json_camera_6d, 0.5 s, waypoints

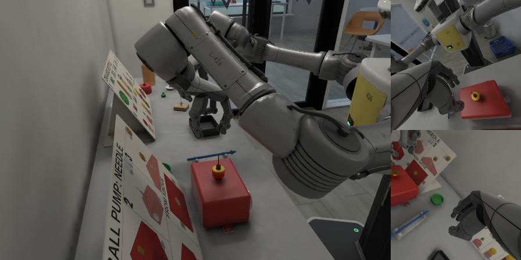R -5 -114 917, 3 87 48, -86 26 -43, 22, tips 15 32 134, 25 69 136, 6 70 135, -11 44 71. L 38 1 673, 3 88 48, -87 26 -42, 44, tips 14 -21 134, 25 -80 136, 7 -81 135, -11 -44 71. Base. Camera 546, -3 -88 -48
{"right": {"position": [-0.005, -0.114, 0.917], "rotation": [0.505, 0.406, -0.762, -0.863, 0.265, -0.431], "gripper": 0.022, "thumb": [0.015, 0.032, 0.134], "index": [0.025, 0.069, 0.136], "middle": [0.006, 0.070, 0.135], "ring": [-0.011, 0.044, 0.071]}, "left": {"position": [0.038, 0.001, 0.673], "rotation": [0.496, 0.405, -0.768, -0.868, 0.263, -0.422], "gripper": 0.044, "thumb": [0.014, -0.021, 0.134], "index": [0.025, -0.080, 0.136], "middle": [0.007, -0.081, 0.135], "ring": [-0.011, -0.044, 0.071]}, "base": [0.000, 0.000, 0.000]}

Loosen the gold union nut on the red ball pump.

{"right": {"position": [-0.005, -0.115, 0.917], "rotation": [0.505, 0.405, -0.762, -0.863, 0.264, -0.431], "gripper": 0.022, "thumb": [0.015, 0.032, 0.134], "index": [0.025, 0.069, 0.136], "middle": [0.006, 0.070, 0.135], "ring": [-0.011, 0.044, 0.072]}, "left": {"position": [0.051, 0.014, 0.667], "rotation": [-0.072, 0.480, -0.874, -0.997, -0.013, 0.075], "gripper": 0.043, "thumb": [0.014, -0.021, 0.134], "index": [0.025, -0.081, 0.136], "middle": [0.007, -0.081, 0.135], "ring": [-0.011, -0.044, 0.072]}, "base": [0.000, 0.000, 0.000]}
